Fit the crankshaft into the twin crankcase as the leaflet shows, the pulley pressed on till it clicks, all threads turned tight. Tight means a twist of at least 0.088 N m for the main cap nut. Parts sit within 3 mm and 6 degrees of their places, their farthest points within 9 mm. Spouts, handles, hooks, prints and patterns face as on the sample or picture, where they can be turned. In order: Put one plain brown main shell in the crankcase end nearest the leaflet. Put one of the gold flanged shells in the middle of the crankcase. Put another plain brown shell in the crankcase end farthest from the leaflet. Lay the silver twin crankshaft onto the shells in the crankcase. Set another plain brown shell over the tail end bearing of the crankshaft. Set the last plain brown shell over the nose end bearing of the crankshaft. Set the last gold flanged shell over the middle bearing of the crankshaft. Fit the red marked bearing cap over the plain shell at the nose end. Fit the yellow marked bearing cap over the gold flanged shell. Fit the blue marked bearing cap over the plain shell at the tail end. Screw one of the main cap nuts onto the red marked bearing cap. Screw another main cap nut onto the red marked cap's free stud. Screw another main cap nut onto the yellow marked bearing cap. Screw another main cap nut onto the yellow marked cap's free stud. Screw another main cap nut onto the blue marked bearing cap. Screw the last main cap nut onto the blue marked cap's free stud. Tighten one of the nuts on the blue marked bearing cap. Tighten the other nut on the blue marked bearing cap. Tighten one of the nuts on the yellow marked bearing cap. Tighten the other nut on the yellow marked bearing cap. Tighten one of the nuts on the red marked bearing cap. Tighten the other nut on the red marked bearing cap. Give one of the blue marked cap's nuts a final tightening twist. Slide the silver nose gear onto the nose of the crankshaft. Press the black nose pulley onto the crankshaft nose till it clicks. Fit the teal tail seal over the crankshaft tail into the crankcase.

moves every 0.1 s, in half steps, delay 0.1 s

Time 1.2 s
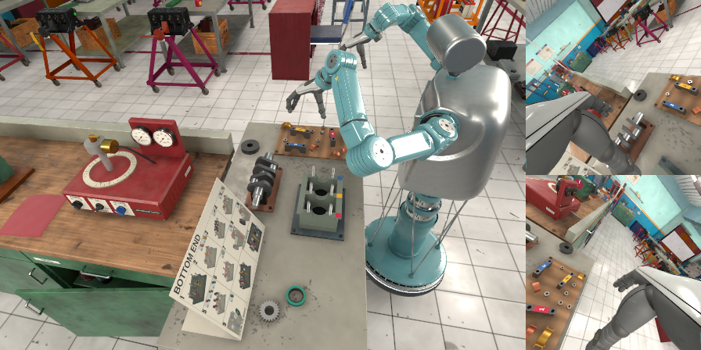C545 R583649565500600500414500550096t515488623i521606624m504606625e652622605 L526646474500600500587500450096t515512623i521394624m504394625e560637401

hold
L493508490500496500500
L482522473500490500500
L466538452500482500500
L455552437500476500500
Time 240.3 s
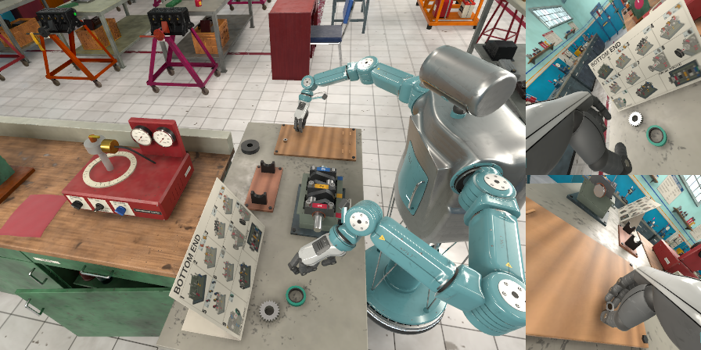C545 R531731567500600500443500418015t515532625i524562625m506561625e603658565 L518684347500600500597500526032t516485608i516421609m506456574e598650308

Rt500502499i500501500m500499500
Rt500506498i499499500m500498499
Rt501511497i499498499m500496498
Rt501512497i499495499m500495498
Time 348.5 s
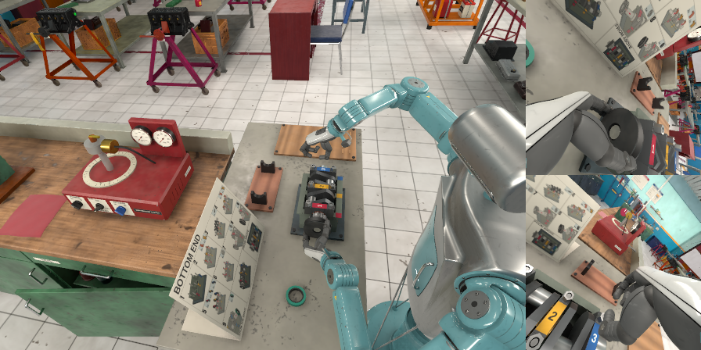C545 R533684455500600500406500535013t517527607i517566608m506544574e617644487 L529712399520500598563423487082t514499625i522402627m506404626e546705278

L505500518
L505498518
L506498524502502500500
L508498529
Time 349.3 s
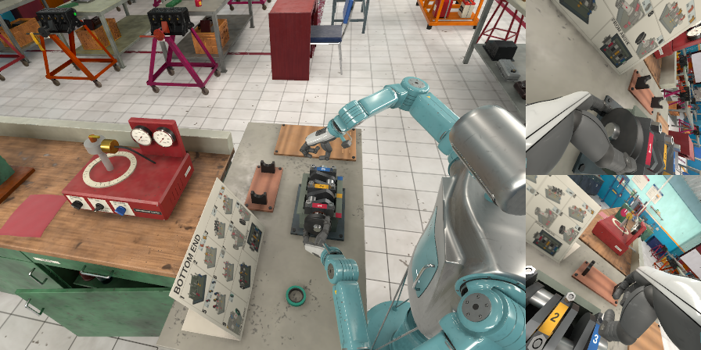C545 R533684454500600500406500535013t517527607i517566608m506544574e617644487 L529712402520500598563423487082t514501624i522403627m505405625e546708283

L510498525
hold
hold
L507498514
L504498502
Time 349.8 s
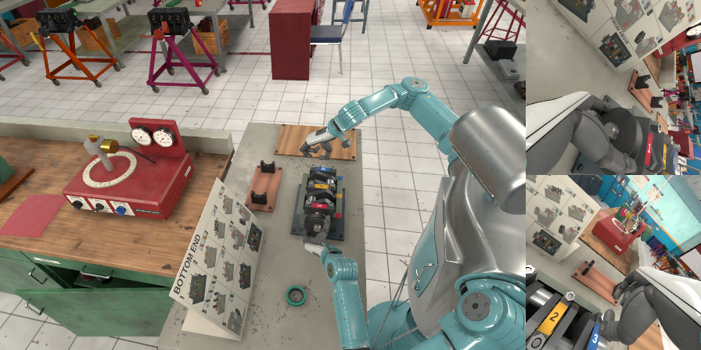C545 R533684455500600500406500535013t517527607i517566608m506544574e617644487 L529712403520500598563424487082t513501624i522403627m506405625e546708283

L502498496
L502498494
L502500494
hold
Lt502468498i500513502m500519498
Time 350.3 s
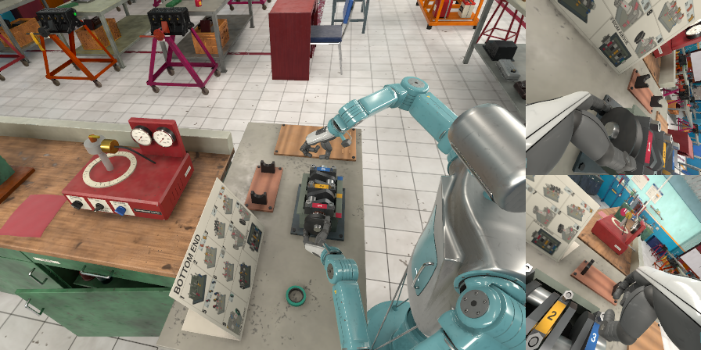C545 R533684456500600500407500535013t517527607i517566608m506544574e617644488 L529712402521500598563424486082t514499625i523401626m506403625e546707282

hold
L500500494
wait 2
L500500496500500506500
L500500498501500512500e502500496
L500500498503500514500
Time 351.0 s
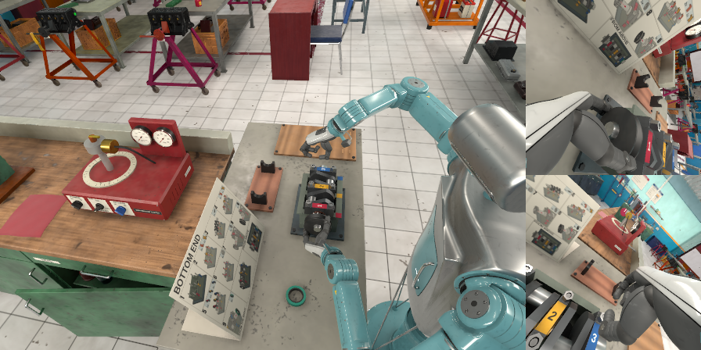C545 R533684455500600500406500535013t517527607i517566608m506544574e617644487 L530712402521500598564424486082t515499625i523402626m506403625e547708282

L500498500503500514500
hold
L500500500t498476499i500510502m501514499
Lt499492501i500503501m500505500
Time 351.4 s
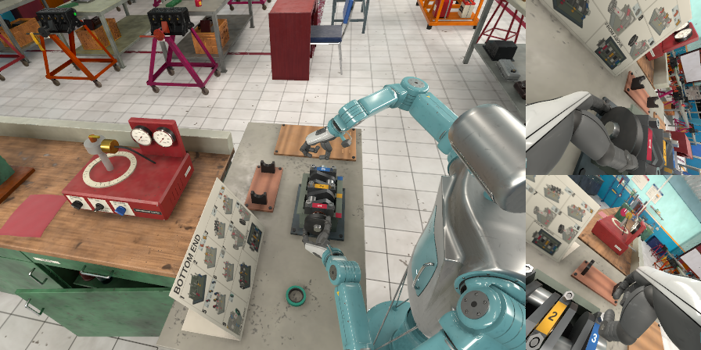C545 R533684455500600500406500535013t517527607i517566608m506544574e617644487 L530712402521500598569430485082t517499625i522402626m505404625e547708281

Lt500501500i500499500m500499500
Lt500501500m500499500
Lt500501500i501500500m500498500
L500500500500500502500t500501500i500499500m500498500
Lt500506500i501498499m500493500
L500500500t499509498i501497499m501492500
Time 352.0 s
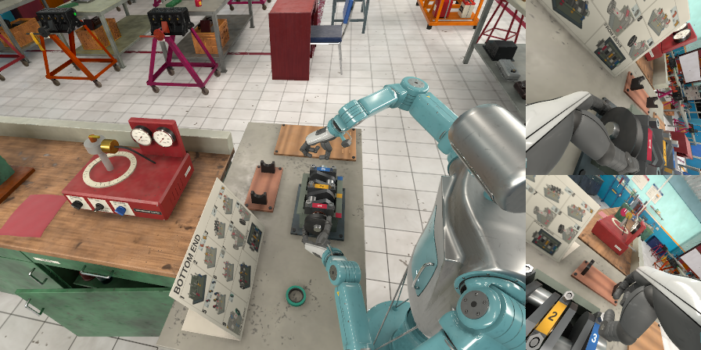C545 R533684455500600500406500535013t517527607i517566608m506544574e617644487 L530712402521500598570430485089t517503625i522398625m505401625e548708281

Li502496499
Lt499504499i501497499
Lt499502500
hold
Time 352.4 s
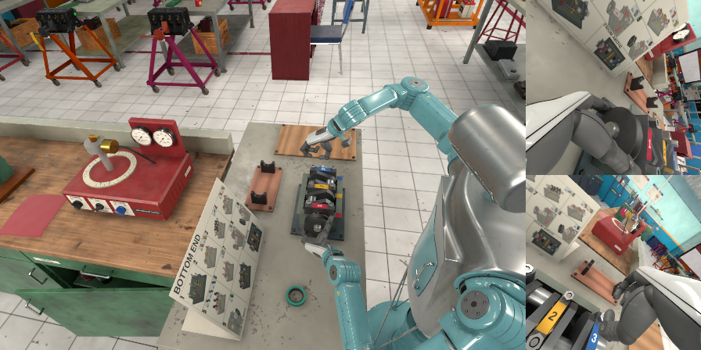C545 R533684455500600500406500535013t517527607i517566608m506544574e617644487 L530712402521500598570431485096t516512623i524395625m506394625e548708281

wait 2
Li500497499
hold
L500500498
L497500486
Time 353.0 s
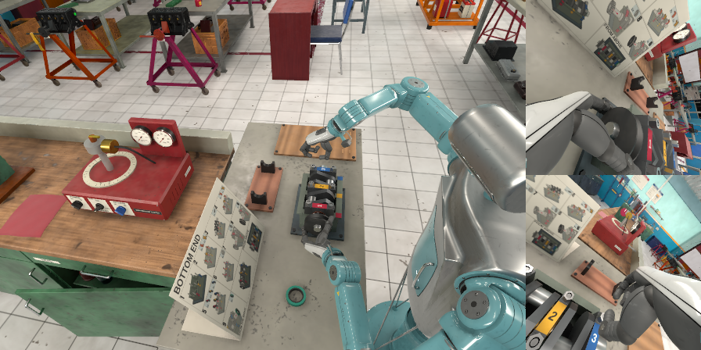C545 R533684455500600500406500535013t517527607i517566608m506544574e617644487 L530712402521500598570431485096t515512623i524395624m506394625e548708281

L494500472i500501500
L491500461i500501500
L491500459
L491500463
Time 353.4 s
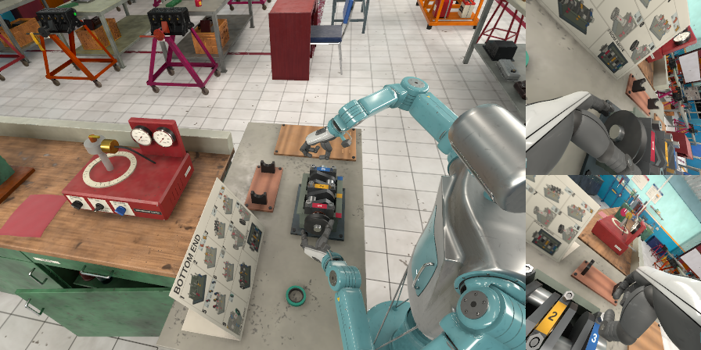C545 R533684455500600500406500535013t517527607i517566608m506544574e617644487 L528712397521500598570431485096t515512623i523397625m506394625e548706276

L494500468
L497500480
hold
hold
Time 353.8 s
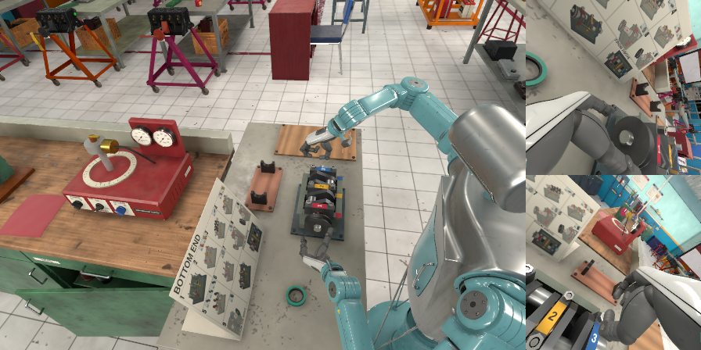C545 R533684455500600500406500535013t517527607i517566608m506544574e617644487 L527712390521500598570430485096t515512623i523399626m506394625e549703270

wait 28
Rt500499502i500502503m500500502
Rt501492510i500511512m499500514
Rt502477517i501525517m498516537
Rt502469515i504534512m499547547
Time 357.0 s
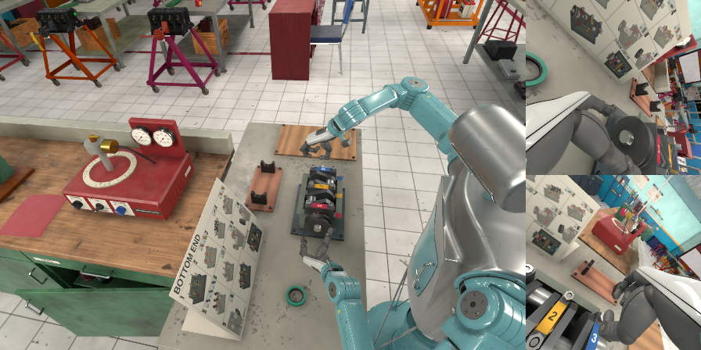C545 R533684455500600500406500535016t517526610i517570613m506543577e617644487 L527712390521500598570431485096t515512623i523399626m506394625e549703269

Rt500470507i506524505m501559536
Rt498482500i506511500m502543515
Rt496490498i504505499m502524501
Rm501510499
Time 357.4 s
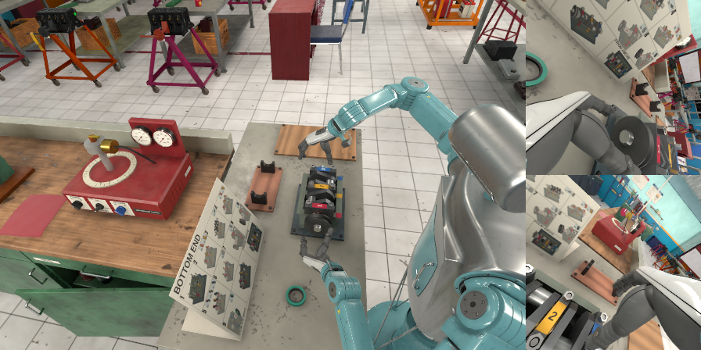C545 R533684455500600500406500535093t518492624i522603625m506597626e617644487 L527712390521500598570431485096t515512623i523399626m506394625e549703269

Rm500506500
hold
hold
Ri500501500
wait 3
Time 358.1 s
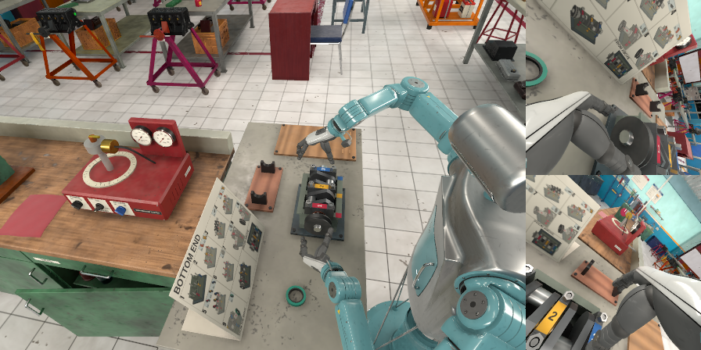C545 R533684455500600500406500535096t515487623i524606624m506606625e617644487 L527712390521500598570431485096t515512623i523399626m506394625e549703269

R494504476500498500500t500504501i500494501m500496500 L497480488e489482487
R486510449500494500500t500509502i500488501m500490500 L494458476e484466475
R478512415500490500500t500512501i500487501m500488500 L491440465e484456467
R474510392500488500500t500507501i500495500m500489500 L491426461e483448463
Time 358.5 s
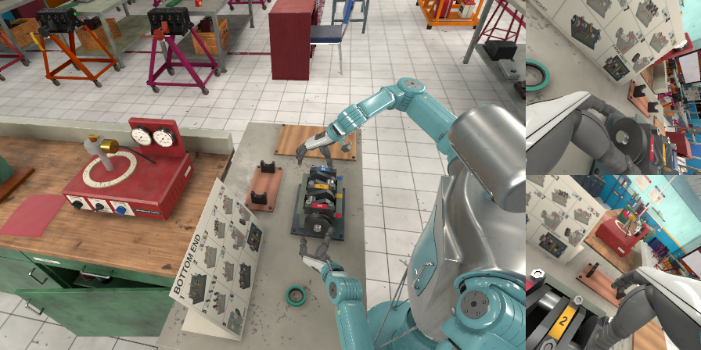C545 R531686448500600500406500533090t515493624i524597626m506600625e614644486 L526706387521500598570431485096t515512623i523399626m506394625e547700267

R471508378500486500500t500504500i500497500m500495500 L493418464e482444467
R469504374500484500500i500501500m500501500 L494410472498500500500e478442476
R469502374500484500500t500505500i500497500m500499500 L490404475494500502500e473436484
R469504374500486500500t500501500i500499500 L486400471488502507500
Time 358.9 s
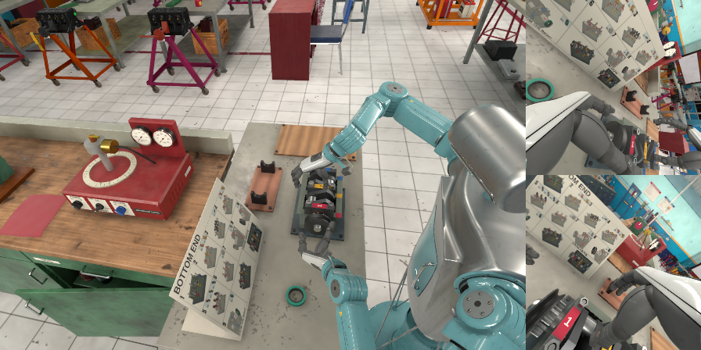C545 R525687422501600500403501522079t515499625i524593626m506594625e596642477 L525688380520501598571430486096t515512623i523399626m506394625e543688260

R469510376500486502500t500503500 L477412458481502511500
R469518376498486502500t500511500i499494500m500494499e428500415 L468430444473502514500
R469530378498486500500t500502500i500499500m500499500 L463456434469502516500
R469542382500486500500t500498500i500501500 L463476430469502518500
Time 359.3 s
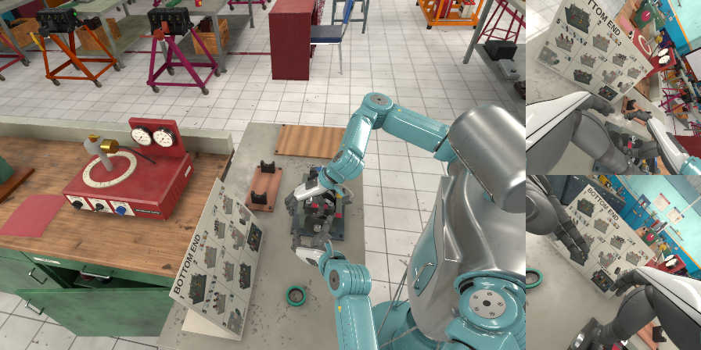C545 R518690395500600500401500512068t515506625i524589626m506590625e579641460 L519672370520519596576436496096t515512623i523399626m506394625e539672256

R472556388500486502500 L463494430469504516500
R474568396498486502500 L463502432467504516500
R477580403498488500500m500501500 L461510433467504516500
R478588411500490502500e476574420 L461514433467506516500
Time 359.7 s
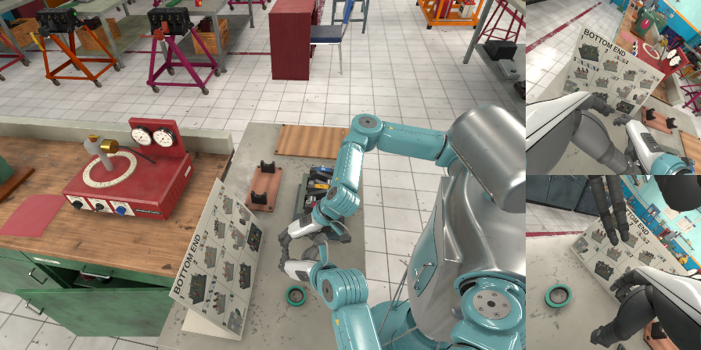C545 R512703372501600500400501502074t515502625i524591626m506591625e567648441 L511672355519543588584446509096t515512623i523399626m506394625e543664249

R478596419500490502500e489606427 L461518433467506516500
R483596431498492502500e501610434 L463522434467506516500
R486580451498494502500e506578449 L463522434467506514500
R492554469500496502500e508548465 L463522434467506514500
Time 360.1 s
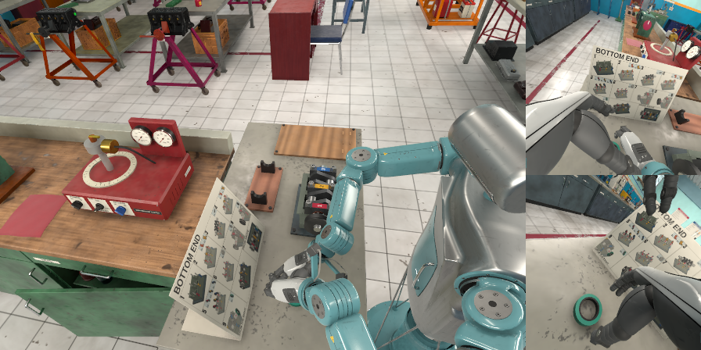C545 R508722355501600500400501496075t515502625i524591626m506592625e564667424 L503677340516565574590460516096t515512623i523399626m506394625e547660245

R495530486 L463524432467508514500
L461524435467508514500
L463522434465508513500
L463520436465508513500
